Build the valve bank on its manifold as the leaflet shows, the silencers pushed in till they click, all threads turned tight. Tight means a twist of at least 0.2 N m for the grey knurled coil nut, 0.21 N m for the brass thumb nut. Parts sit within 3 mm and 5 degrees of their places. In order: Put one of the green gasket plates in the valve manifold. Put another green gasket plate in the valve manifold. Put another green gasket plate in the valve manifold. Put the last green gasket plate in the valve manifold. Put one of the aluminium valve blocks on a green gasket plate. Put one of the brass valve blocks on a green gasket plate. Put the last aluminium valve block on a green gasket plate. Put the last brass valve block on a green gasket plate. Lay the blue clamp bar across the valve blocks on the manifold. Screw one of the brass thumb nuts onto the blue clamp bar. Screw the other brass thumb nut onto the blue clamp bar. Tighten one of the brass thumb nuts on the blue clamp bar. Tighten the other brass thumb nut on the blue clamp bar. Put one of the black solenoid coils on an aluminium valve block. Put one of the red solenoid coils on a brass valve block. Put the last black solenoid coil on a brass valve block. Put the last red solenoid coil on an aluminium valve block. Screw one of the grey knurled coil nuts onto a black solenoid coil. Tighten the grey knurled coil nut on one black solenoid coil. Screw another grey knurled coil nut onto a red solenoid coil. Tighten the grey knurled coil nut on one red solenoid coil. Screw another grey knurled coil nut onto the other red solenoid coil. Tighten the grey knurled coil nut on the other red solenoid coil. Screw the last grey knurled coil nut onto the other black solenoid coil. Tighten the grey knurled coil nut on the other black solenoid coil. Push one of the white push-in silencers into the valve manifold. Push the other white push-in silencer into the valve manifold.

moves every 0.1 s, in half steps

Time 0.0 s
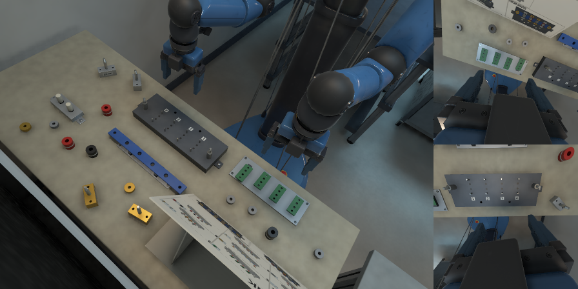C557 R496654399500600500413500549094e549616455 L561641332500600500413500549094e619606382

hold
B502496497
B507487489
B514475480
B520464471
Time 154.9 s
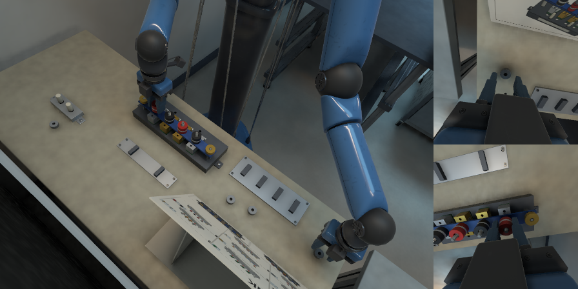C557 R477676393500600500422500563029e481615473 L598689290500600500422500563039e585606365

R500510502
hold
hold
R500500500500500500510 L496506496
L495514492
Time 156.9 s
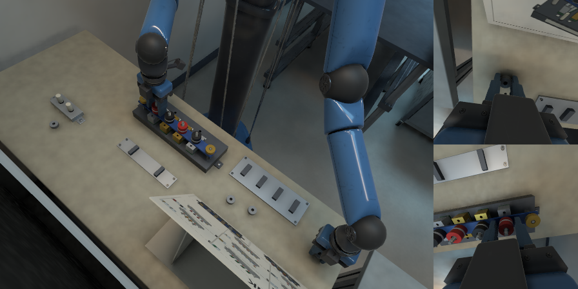C557 R477678393500600500422500563039e481615473 L598696289500600500422500563024e586603361

R500474500 L500474500
R496450500 L496450504500496500500
R478434500500498500500 L476440522500480500500
R456432498500496500500 L454440544500462500500
R426462492500492500500 L436450561502448500500
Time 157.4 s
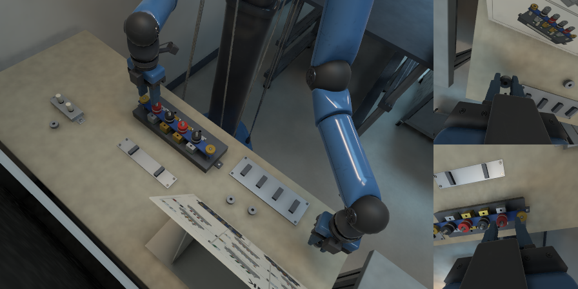C557 R471664392500600499421501561039e482615471 L591682295500600499411501546024e583609372

R405500490502490500500 L426466568502438500500
R395520489502490500500 L420474569502434500500
R395526487500490502500 L420474569500434502500
R395528487500490502500 L422474569500434502500
R397526487500490502500 L422474569502434502500
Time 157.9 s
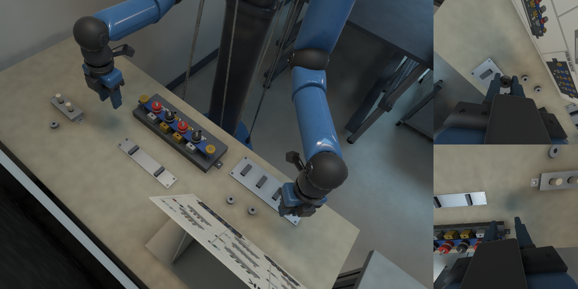C557 R442669388501600500415501553039e483617459 L569674314501600499401501486024e577615393

R395526489500490502500 L421472571502434502500
R395526489500490502500 L421472571502434502500
R395526489502490502500 L421474571502434502500
R395526487502490502500 L422474569500434500500
R397526487500490502500 L422474569500434500500
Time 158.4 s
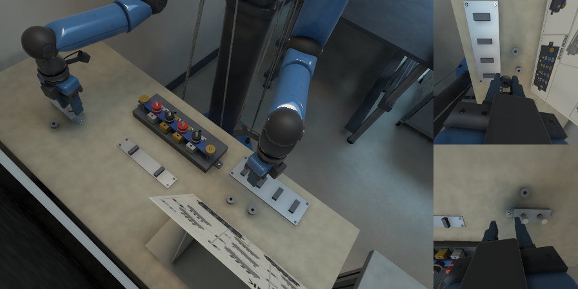C557 R414677385501600500411501545039e470616444 L548666333501600499428500431024e577617406

R401530489500492502500 L421472571502432502500
R422540491500494502500 L421472571502432502500
R450548494500494502500 L422474569502434502500
R476544496 L422474569502434502500
R492532499 L422472569502434502500
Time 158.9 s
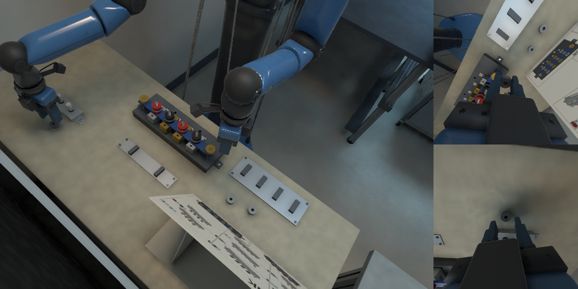C557 R399687383501600500409501541039e458612434 L528660350501600500476500403024e579617410

R500518500 L422472569500434502500
L426476568500436500500
R500500500 L439498557502448500500
L454522540502462502500
L474532522502478502500
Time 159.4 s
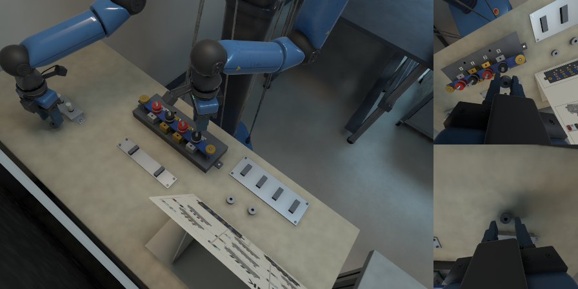C557 R399689383500600500409500541039e457612434 L510658366500600500529499404024e576617408

L491530507
L500518502
hold
hold
L500500500
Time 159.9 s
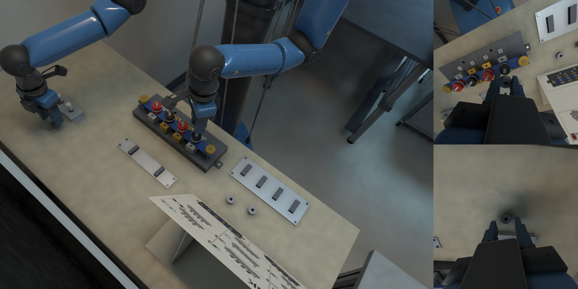C557 R399689383500600500409500541039e457612434 L510662366500600500531500405024e576617408

hold
hold
L500508502
L500516504
L502518504
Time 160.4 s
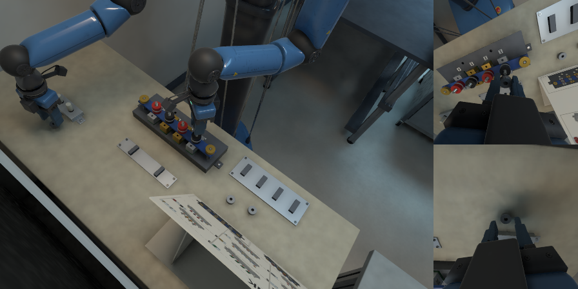C557 R399689383500600500409500541039e457612434 L509664367500600500531500405024e577617408

L502516504
L500518502
L500522500
L500520500
L500516500
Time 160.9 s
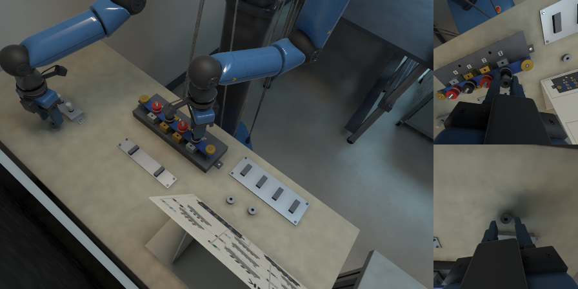C557 R399689383500600500409500541039e457612434 L509669367500600500531500405024e578617409

L500514500
L500512500500508500500
L500506500500548500500
L500502500500594500500
L500502500500614500500
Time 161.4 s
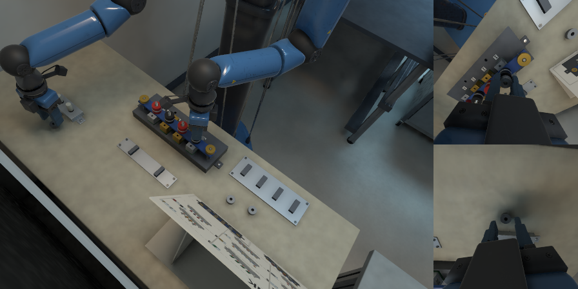C557 R399689383500600500409500541039e457612434 L510671367500600500483500401024e577617409

L500502502500618500500
L500502502500618500500
L500502502500618500500
L502502502502618500500
L502502502502618500500
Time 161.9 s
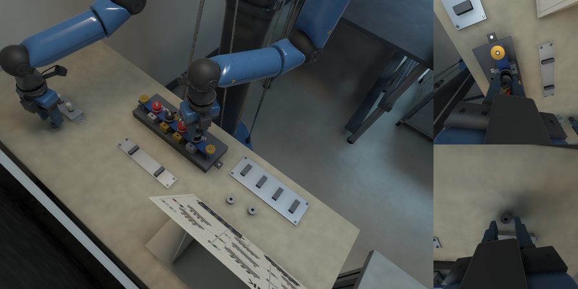C557 R399689383500600500409500541039e457612434 L509671367500600500404500472024e578617409

L502502502500620500500
L502502502500620500500
L502502502502618500500
L502502502502618498500
L500502502500618498500
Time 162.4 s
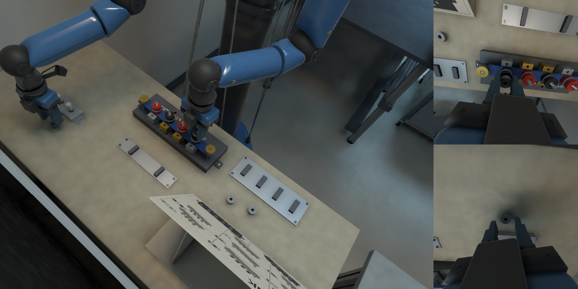C557 R399689383500600500409500541039e457612434 L509671367500600500433500574024e578617409

L502502502500618500500
L502502500500618500500
L502502500500618498500
L502502500500618498500
L502502500500618500500
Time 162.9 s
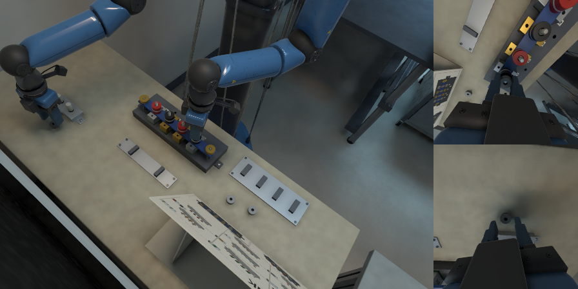C557 R399689383500600500409500541039e457612434 L509671367500600500528500596024e578617409

L502502500500618500500
L502500500498618500500
L500500500498618500500
L500500500500618498500
L500500500500618500500
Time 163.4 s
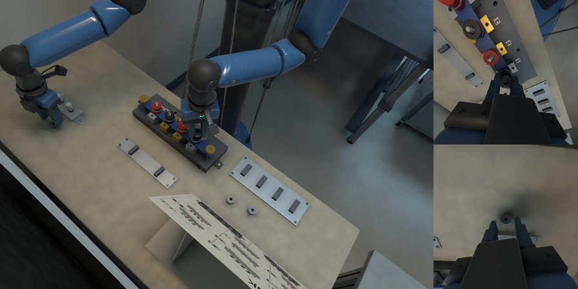C557 R399689383500600500409500541039e457612434 L509672367500600500600500505024e577617409

L500500500500618500500
L500500500498616500500
L500500500500608500500
L500500500500568500500
L500500500500524502500
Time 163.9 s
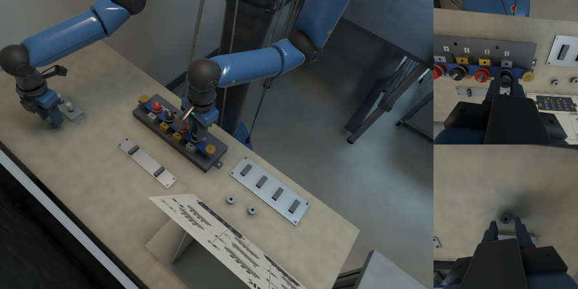C557 R399689383500600500409500541039e457612434 L510672367501600500569499428024e578617409

hold
hold
L500500500500500500510
L500500500500490500507
L500500500500448500500
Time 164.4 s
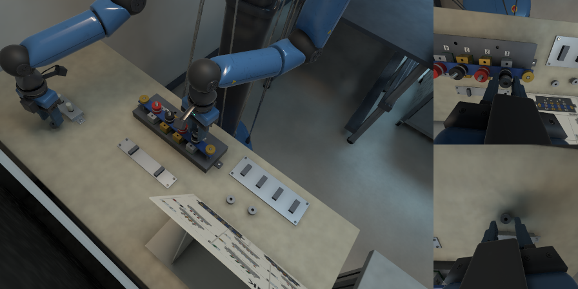C557 R399689383500600500409500541039e457612434 L510672367500600500575500434035e578617409

L500500500500406500500
L500500500500388500500
L500500500500384500500
L500498500500382500500
L500498500500382500500
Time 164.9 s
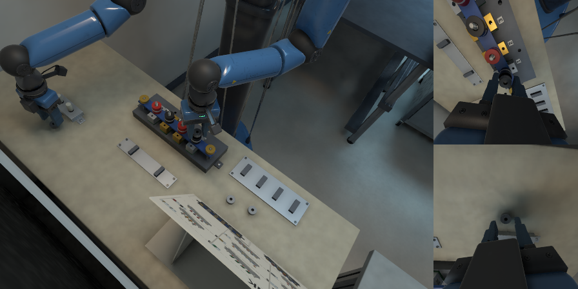C557 R399689383500600500409500541039e457612434 L510671367500600500594500535031e578617409

L500500500500382500500
L500500500500382500500
L500500500500382500500
L500500502500382500500
L500500502500382500500
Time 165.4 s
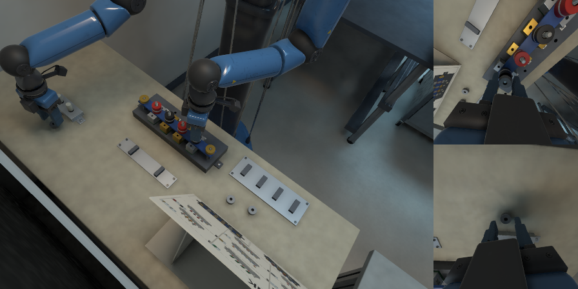C557 R399689383500600500409500541039e457612434 L509672367500600500520500598031e578617409

L500498500500384500500
L500498500500384500500
L500500500500382500500
L500500500500382500500
L500498500500382500500
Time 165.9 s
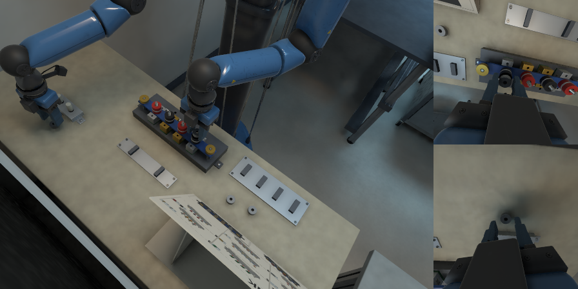C557 R399689383500600500409500541039e457612434 L509672367500600500414501552031e578617409

L500498500500382500500
L502500500500384500500
L502500500500384500500
L500500500500382502500
L500500500500382502500
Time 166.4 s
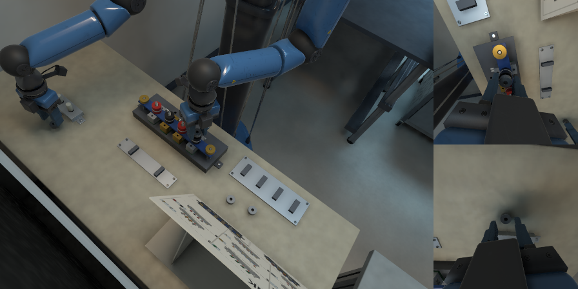C557 R399689383500600500409500541039e457612434 L509671367500600500416500445031e578617409

L500500500500382500500
L500498500500382500500
L500498500500384500483
L500500502500384500500
L500500500500398500500
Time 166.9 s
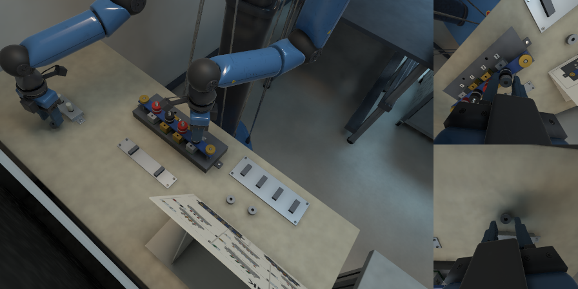C557 R399689383500600500409500541039e457612434 L509671367500600500502500400031e578617409

L500500500500482500500
L500500500500572500500
L500500500500610500500
L500500500500616500500
L500500500500618500500
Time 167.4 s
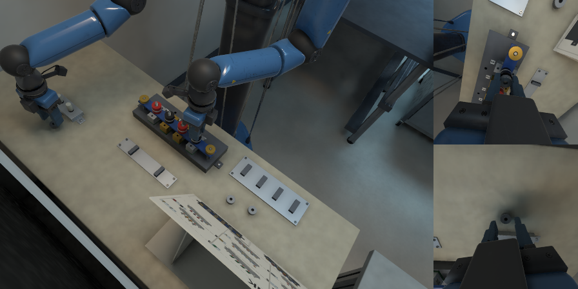C557 R399689383500600500409500541039e457612434 L509671367500600500443500418025e577617409

L500500500500618500500
L500500500500618500500
L500500500500618500500
L500500500500618500500
L500500500500618500500
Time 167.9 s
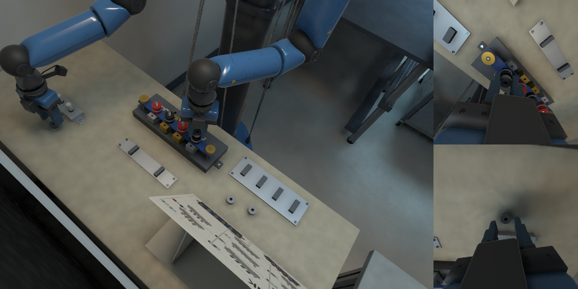C557 R399689383500600500409500541039e457612434 L509671367501600500400501505025e578617409

L500500500500616500500
L500500500500616500500
L500500500500618500500
L500500502500618500500
L500500502500618500500
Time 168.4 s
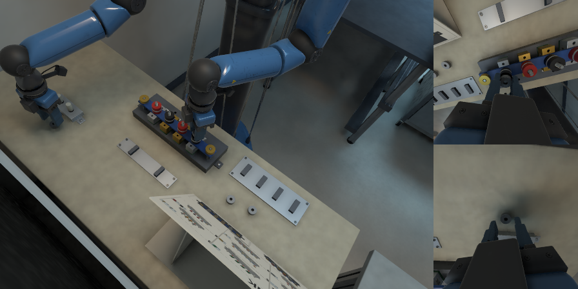C557 R399689383500600500409500541039e457612434 L510672367500600500461501592025e578617409

L500500500500618500500
L500500500502618500500
L500500500500618500500
L500500502500618500500
L500500502500618500500
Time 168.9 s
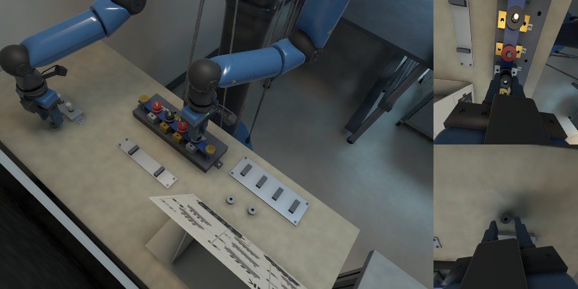C557 R399689383500600500409500541039e457612434 L509672367500600500575500567025e578617409

L500500500500616500500
L500500500500616500500
L500500500500618500500
L500500500500618500500
L500500500500618500500
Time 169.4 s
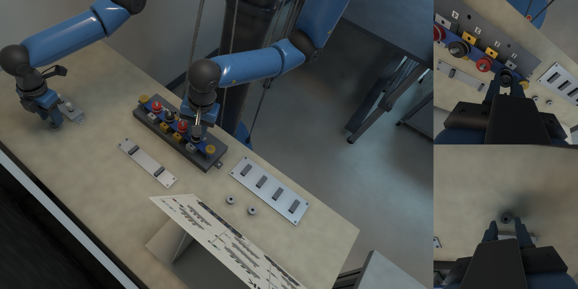C557 R399689383500600500409500541039e457612434 L509672367500600500593500462025e578617409

L500500500500610500500
L500500500500568500500
L500500500500524500500
hold
hold
L500500500500498500510
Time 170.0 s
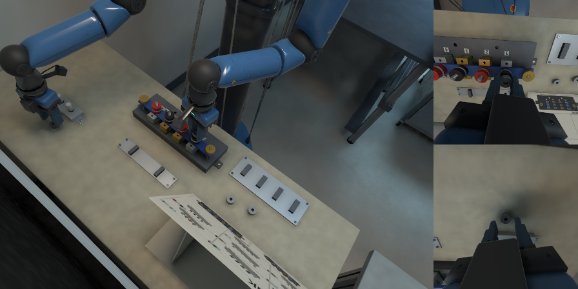C557 R399689383500600500409500541039e457612434 L509672367500600500569500427025e578617409

L500500500500490500506
L500500500500450500500
L500500500500406500500
L500498500500386500500
L500498502500382500500
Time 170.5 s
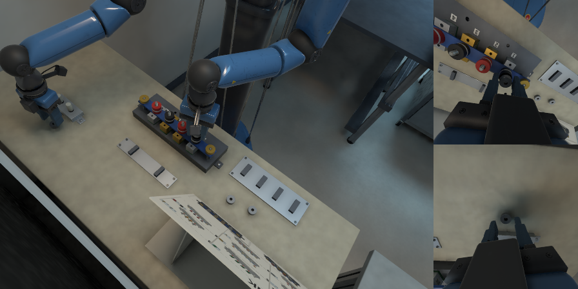C557 R399689383500600500409500541039e457612434 L509672367500600500598500479031e578617409

L502500502500382500500
L502500500500382500500
L500498500500384500500
L500498500500382500500
L500500500500382500500
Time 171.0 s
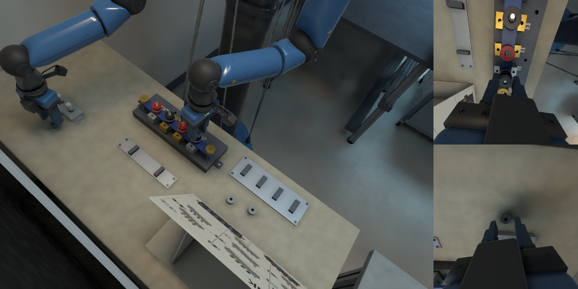C557 R399689383500600500409500541039e457612434 L510671367500600500570500572031e578617409

L500500500500382500500
L500500500500384500500
L500500500500384500500
L500500500500382500500
L500498500500382500500
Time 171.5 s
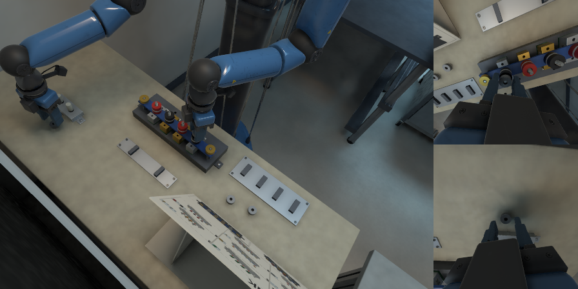C557 R399689383500600500409500541039e457612434 L510672367500600500455500589031e578617409

L500498500500382500500
L500500500500382500500
L500500500500384500500
L500498500500382500500
L500498500500382502500
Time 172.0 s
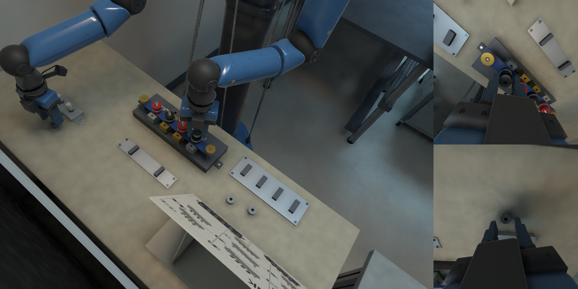C557 R399689383500600500409500541039e457612434 L509671367501600500400501498031e577617409

L500500500500384502500
L502500502500382500500
L502500502500382500500
L500500500500382500500
L500500500500382500484
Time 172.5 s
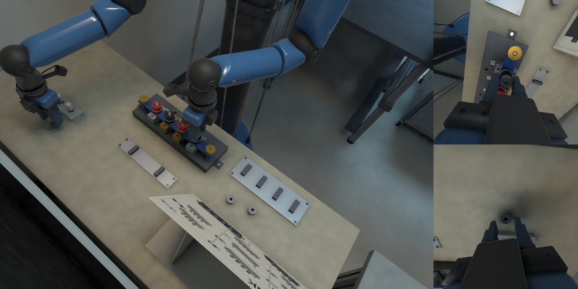C557 R399689383500600500409500541039e457612434 L510671367500600500459500409031e578617409

L500498500500384500500
L500498500500400500500
L500500500500482500500
L500500500500570500500
L500500500500610500500
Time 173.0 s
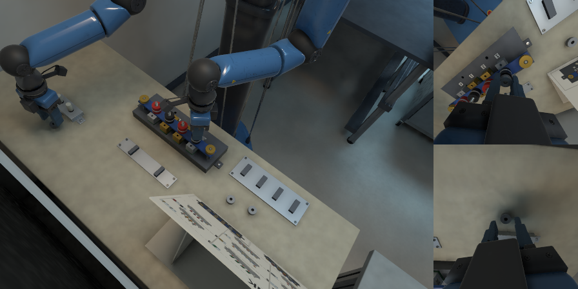C557 R399689383500600500409500541039e457612434 L509671367501600500506500400025e577617409

L500500500500618500500
L500500500500618500500
L500500500500618500500
L500500500500618500500
L500500500500618500500
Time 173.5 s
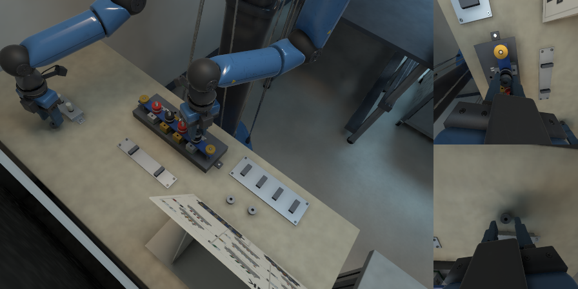C557 R399689383500600500409500541039e457612434 L509671367501600500408500461025e578617409

L500500500500618500500
L500500500500616500500
L500500500500618500500
L500500500500618500500
L500500500500618500500
